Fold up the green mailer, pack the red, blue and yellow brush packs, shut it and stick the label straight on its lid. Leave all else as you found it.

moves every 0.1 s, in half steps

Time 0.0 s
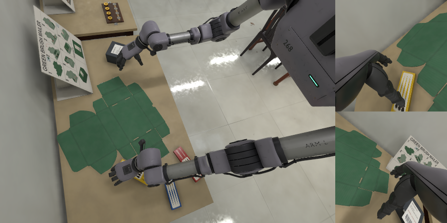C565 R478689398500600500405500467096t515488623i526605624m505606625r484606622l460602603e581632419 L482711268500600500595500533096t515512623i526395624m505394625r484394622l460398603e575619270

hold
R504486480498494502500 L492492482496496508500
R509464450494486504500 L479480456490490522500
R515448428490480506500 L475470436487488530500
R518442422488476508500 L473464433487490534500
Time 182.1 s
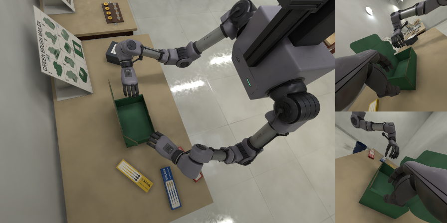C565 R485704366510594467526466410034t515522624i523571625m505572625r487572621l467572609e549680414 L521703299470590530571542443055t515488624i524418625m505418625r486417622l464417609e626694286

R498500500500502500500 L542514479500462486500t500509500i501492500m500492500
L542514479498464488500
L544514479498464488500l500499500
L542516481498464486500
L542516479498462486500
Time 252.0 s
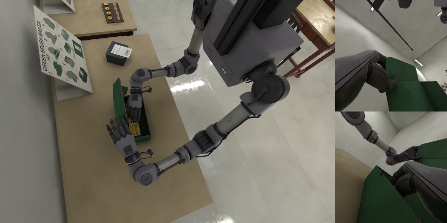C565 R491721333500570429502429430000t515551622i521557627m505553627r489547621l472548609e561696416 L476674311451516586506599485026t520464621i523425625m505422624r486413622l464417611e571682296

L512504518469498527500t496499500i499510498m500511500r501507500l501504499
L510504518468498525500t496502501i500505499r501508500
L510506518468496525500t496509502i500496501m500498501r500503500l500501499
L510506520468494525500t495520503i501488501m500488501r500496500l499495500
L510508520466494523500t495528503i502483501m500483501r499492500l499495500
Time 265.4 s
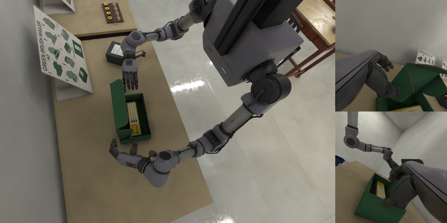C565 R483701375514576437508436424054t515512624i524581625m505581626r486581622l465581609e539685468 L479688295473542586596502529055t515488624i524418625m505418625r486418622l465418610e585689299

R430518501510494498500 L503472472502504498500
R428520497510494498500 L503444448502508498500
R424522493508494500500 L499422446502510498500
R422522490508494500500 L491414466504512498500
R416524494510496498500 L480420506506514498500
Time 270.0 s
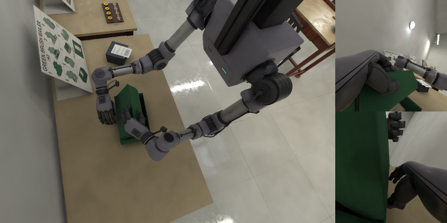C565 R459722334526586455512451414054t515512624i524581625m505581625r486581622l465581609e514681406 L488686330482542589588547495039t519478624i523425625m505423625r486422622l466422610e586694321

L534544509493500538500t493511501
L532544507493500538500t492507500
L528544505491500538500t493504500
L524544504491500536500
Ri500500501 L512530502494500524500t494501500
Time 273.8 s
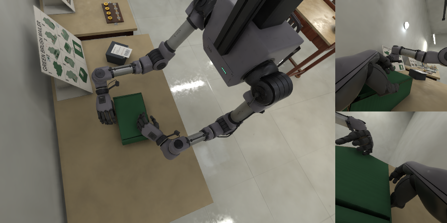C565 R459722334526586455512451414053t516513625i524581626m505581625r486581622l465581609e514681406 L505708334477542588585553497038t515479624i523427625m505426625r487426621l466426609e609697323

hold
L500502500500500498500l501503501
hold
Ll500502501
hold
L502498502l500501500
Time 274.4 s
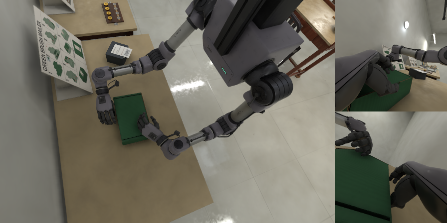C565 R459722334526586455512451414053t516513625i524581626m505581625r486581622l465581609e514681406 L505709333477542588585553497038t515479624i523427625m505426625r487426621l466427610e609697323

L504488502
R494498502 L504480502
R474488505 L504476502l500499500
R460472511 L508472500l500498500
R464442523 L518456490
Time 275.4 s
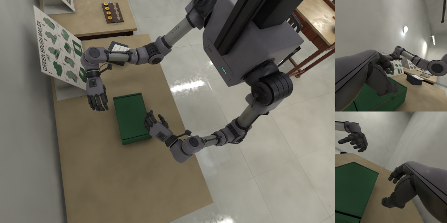C565 R451698344526586456512451413053t516513625i524581626m505581625r486581622l465581609e507678414 L514688328477542588585552497038t515479624i523427625m505426625r487426621l466426610e620695312

R496454518 L518468488
L506490498
L500500502
R498500502
Lt501500501i500498500
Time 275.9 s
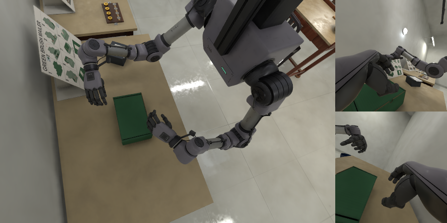C565 R450692347526586456512451414053t516513625i524581626m505581625r486581622l465581609e506678416 L517684327477542588585552497038t515479624i523427625m505426625r487426621l466426610e623693307

Lt519494501i501484500m500493502r500498501
Lt543471491i504464495m500468503r499486502l499494499
Lt549450474i506445481m500446495r496462498l495479495
Lt529437459i505451476m500437478r495447487l492465486
Lt494443460i504469478m500455475r495448475l492465482
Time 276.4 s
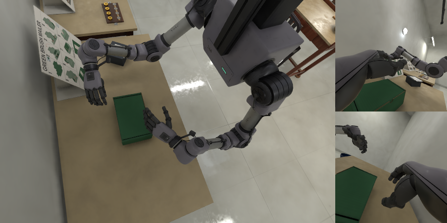C565 R450692347526586455513451414053t516513625i524581626m505581625r486581622l465581609e506677416 L517684327477542588585552497046t572431600i529370609m505370621r483388620l462404604e623693307

Lt483465475l494475483
Lt487486490i501495495m500492492
Lt496496497m500497497r500496495l499495494
Lt498498499r500498498l500499498 B500500499
Lt499499500i500499499l500499498 B500502495
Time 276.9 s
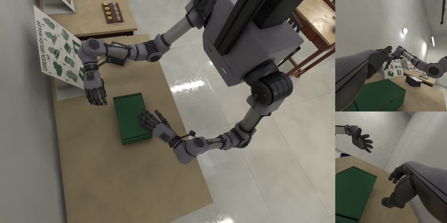C565 R450692347526586455512451414053t516513625i524581626m505581625r486581622l465581609e506677416 L516684327478542588585552497030t556396574i530356597m505347602r480356598l456380588e623693307

Li500499498 B500505487
B500509478
B499512469
Lt501500500i500499498 B499515462
Li500499498 B500517454
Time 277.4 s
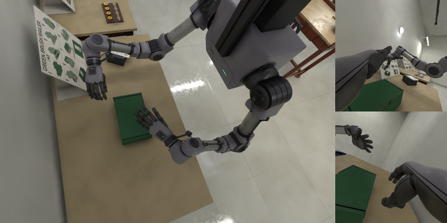C565 R450692355522586453505451413053t516513625i524581626m505581625r486581622l465581609e511677420 L514684329485542590585552489029t556396575i530358599m505347602r480355597l456380589e619693300

Lt499500500i500498497 B500520447
Li500498497 B500523439
B500525435
B500527430
B500529425
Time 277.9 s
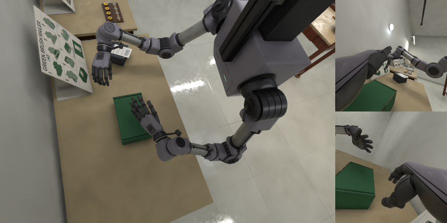C565 R452692376511586449485451414053t516513625i524581626m505581625r486581622l465581609e526678425 L509684337506542591580552471028t555396575i530359600m505347602r480355597l456380589e604693285

B500531420
B501532417
B501532416
B501532415
B500532415
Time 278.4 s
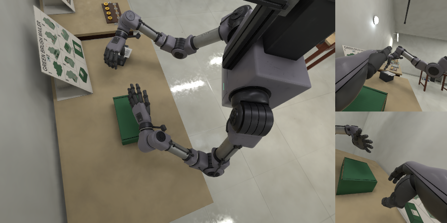C565 R462692403496586448461451422053t516513625i524581626m505581625r486581622l465581609e547678428 L504684348532542585568552448028t555396575i530359600m505347602r480355597l456380588e580693271

B500533414
B500532416
B501532417
B501530421
B500528426
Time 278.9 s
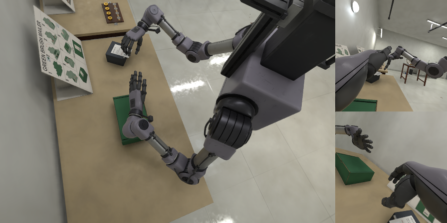C565 R480692425480586452439451438053t516513625i524581626m505581625r486581622l465581609e569678423 L504684360556542571549552430028t555396575i530359600m505347602r480355597l456380588e553693264

B500526432
B500524437
B500523441
B500520448
B500517457
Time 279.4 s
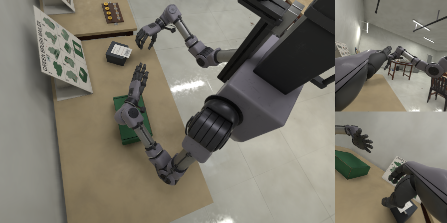C565 R497692438470586458427451453053t516513625i524581626m505581625r486581622l465581609e583678416 L506684369571542557532552421028t555396575i530359600m505347602r480355597l456380588e532693264

R500500500 B500514464
B499510472
Ll500501501 B499507480
Ll500498497 B500504489
hold
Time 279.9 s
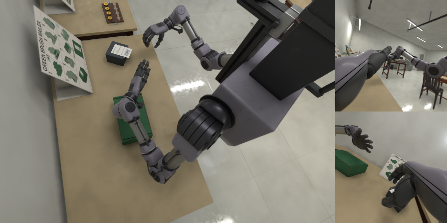C565 R505692442466586461422451460053t516513625i524581626m505581625r486581622l465581609e589678412 L507684373576542550525552418028t555396575i530359600m505347602r480355597l457381590e524693266

hold
hold
hold
R492512498500512510500t499502500i500497500m500497500r500497500l501497500
R482526496502526520500t499506500i499493500m500493500r501493500l501494500
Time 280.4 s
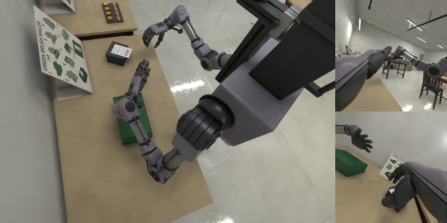C565 R504693442463585462423449462052t515513625i523580626m505581625r486581622l465581609e589679411 L507684373576542550525552418028t555396575i530359600m505347602r480355597l456380588e523693266

R482534492502532524500t500509500i499491500m500490500r501490500l502491500
R480534492502532524500t500505500m500495500r500495500l501496500
R478532494502532524500t500505500i500495500m500495500r500495500l501496500
R478534494502534524500t500504499i500496499m500499500l501497500
R480532492502532524500t501513497i499492498m500496499
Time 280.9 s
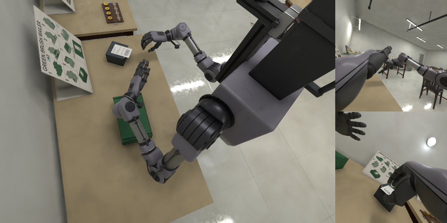C565 R497701441437575478427434483033t515523625i522570626m505571626r487571622l467572609e597688398 L507684373576542550525552418028t555396575i530359600m505347602r480355597l456380588e523693266

R478534492502532524500t500502499i500499499m500499499
R476534492502532524500i500502500m500499500
R476532492502532524500
R478532492504532524500t500498501i500502501
R476534492504532524500
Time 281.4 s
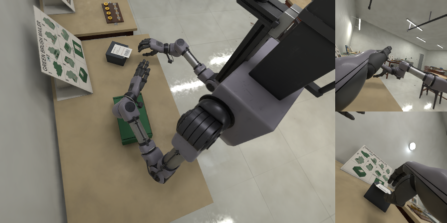C565 R491709440420560501440420501030t515525624i522569625m505570625r487570622l467570610e600693385 L507684373576542550525552418028t555396575i530359600m505347602r480355597l456380588e523693266

R476534492502532524500
R478530492502530522500
R486522496502520514500
Ll500501501
Ll500498497
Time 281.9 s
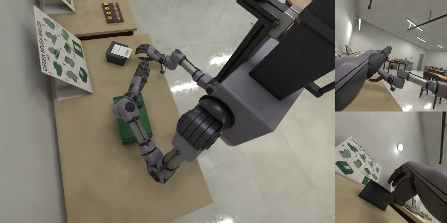C565 R486715440414547519454412510030t515524625i522570626m505570625r487570622l467570610e599694380 L507684373576542550525552418028t555396575i530359600m505347602r480355597l456380589e523693266

hold
R498500500
R482500502
R462502505
R452500509
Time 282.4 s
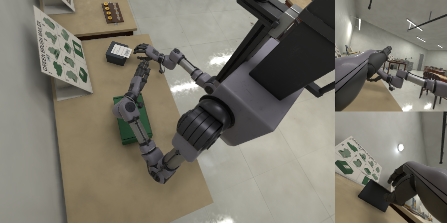C565 R483715440414547519454412510030t515524625i522570626m505570625r487570622l467570610e595693382 L507684373576542550525552418028t555396575i530359600m505347602r480355597l456380588e523693266

R452500509
R452502507
R456502507498502500500
R472500505
hold
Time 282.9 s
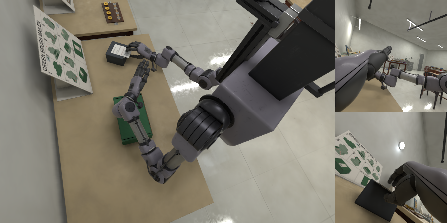C565 R471715442414547519455412511030t515524625i522570626m505570625r487570622l467570610e586688387 L507684373576542550525552418028t555396575i530359600m505347602r480355597l456380588e524693266

R502502500
Rt500502500i500497500m500498500r500498500l500498500
Rt500506500i499494500m500495500r500495500l501495500
Ri499494500m500495500r500495500
Rt500505500i499494500m500495500r500494500l501495500
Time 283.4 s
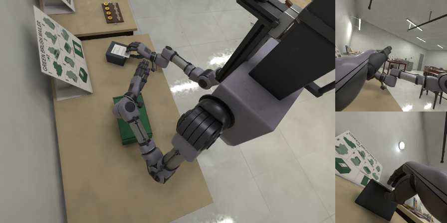C565 R471715442414547519454412511021t515529625i522564626m505565625r488566622l468566610e586688387 L507684373576542550525552418029t555396575i530359600m505347602r480355597l456380588e523693266

R500500500t500504500i499494500m500495500r501494500l501495500
Rt500505500i499494500m500495500r501494500l501494500
Rt500505500i499493500m500495500r501494500l501494500
Rt500505500i499493500m500495500r501494500l501494500 Ll500501501
Rt500505500i499493499m500495500r501494500l501494500 Ll500498497
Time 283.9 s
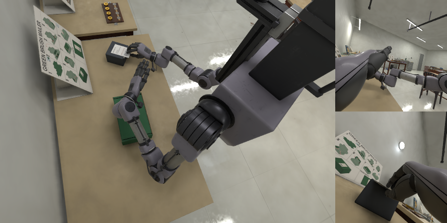C565 R471715443414547519454412511005t515536625i521555626m505558625r488556622l470558610e586688387 L507684373576542550525552418029t555396575i530359600m505347602r480355597l456380589e523693266

Rt500505500m500495500r500495500l501494500
Rt500506500i500498499m500495500
Rt500505498i500495498m500500499r500496499l501496500
Rt501510496i499492497m500499498r500497499l501496500
Rt502515494i499490497m500497498
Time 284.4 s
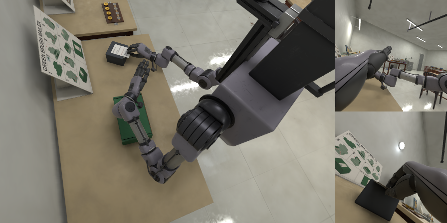C565 R471715442414547519454412511000t515538625i521553626m505554625r489551622l471550610e586688387 L507684373576542550525552418029t555396575i530359600m505347602r480355597l456380588e523693266

Rt502515494i499490496r500497499
Rm500497499
Rt501513495i499490496
hold
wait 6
R504504500
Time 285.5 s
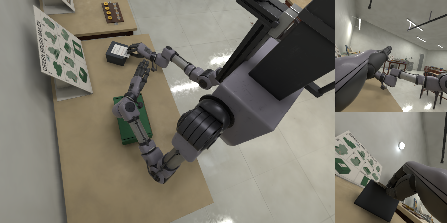C565 R471715442414546519455411510000t515540624i521552626m505553625r489551622l472549610e586688387 L507684373576542550525552418029t555396575i530359600m505347602r480355597l456380588e523693266

R518500496
R538498491
R554498487t502512496r500496498 Ll500501501
R560496487 Ll500498497
R556484489
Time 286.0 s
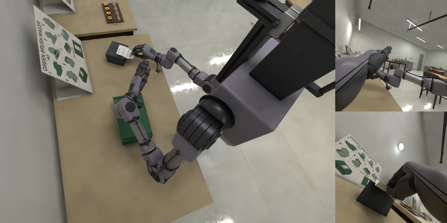C565 R481714440414547519454412511000t515541624i521552626m505554625r489548621l472549610e593692381 L508684373576542550525552418029t555396575i530359600m505347602r480355597l457381590e523693266

R560476489
R568474485
R568470483
R556442487 Li500498497
R542410491
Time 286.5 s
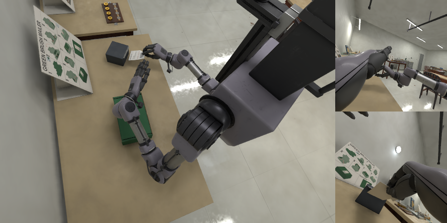C565 R497704437414547519454412511000t515541624i521552626m505554625r489548620l472548610e607696371 L507684373576542550525552418029t555396575i530359600m505347602r480355597l456380588e523693266

R534394493
R530398493
R520438496
hold
R500498500
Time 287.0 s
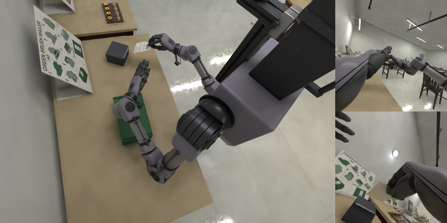C565 R503685435414547519454412511000t515541624i521552626m505554625r489548620l472548610e608697365 L507684373576542550525552418028t555396575i530359600m505347602r480355597l456380588e523693266

hold
Rt503510497m500496498r500501500
B495500504
B485500510
B473500518
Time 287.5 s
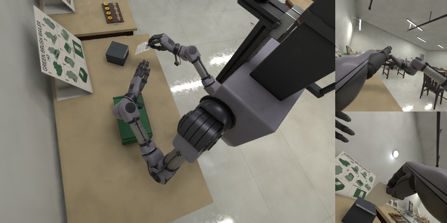C565 R503685434413547518454412510000t515541624i521552626m505554625r489548620l472548610e609697364 L508684371575542551526553419028t555396575i530359600m505347602r480355597l456380588e526693263

B462501525
B452501531
Ll500501501 B444500536
Ll500498497 B439499540
B434499544
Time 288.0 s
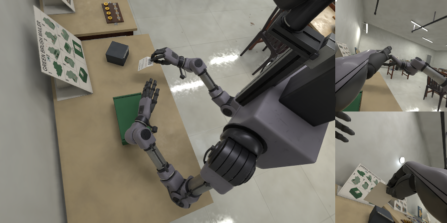C565 R509685405412547508453412505000t515541624i521552626m505554625r489548620l472548610e622697349 L521684343569542559535552422028t555396575i530359600m505347602r480355597l457381590e551693239

B431499546
B431499546
B433499545
B435499544
B439500541
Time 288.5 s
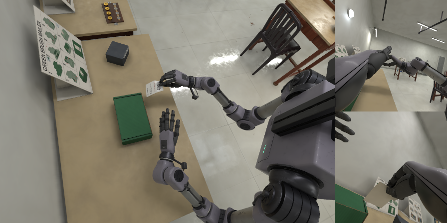C565 R522685367412547494453412497000t515541624i521552626m505554625r489548620l472548610e643697331 L544684308558542570547552429028t555396575i530359600m505347602r480355597l456380588e591693211

B444500537
B454500531
B463500524
B474500517
B485500510
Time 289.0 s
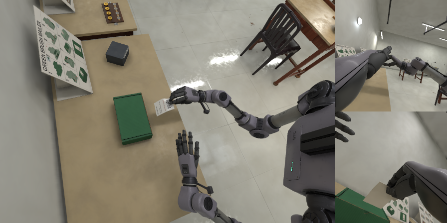C565 R535685344413547484454412492000t515541624i521552626m505554625r489548620l472548610e658697321 L563684288550542576555552435028t555396575i530359600m505347602r480355597l456380588e619693196

hold
hold
hold
hold
hold
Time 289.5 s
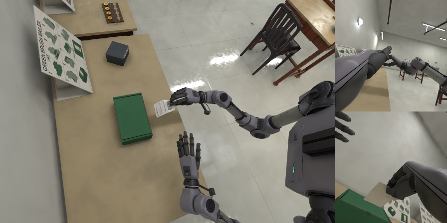C565 R535685343413547484454412492000t515541624i521552626m505554625r489548620l472548610e659697321 L563684288550542576555552435028t555396575i530359600m505347602r480355597l456380588e620693195

R466502497 L464516499490498512500
R432502493498498500500 L424530497481496526500
R416500494496496500500 L402534498477496532500
R424500495 L404536498477496532500
R436504495498498498500 L412538500477496530500l500501501
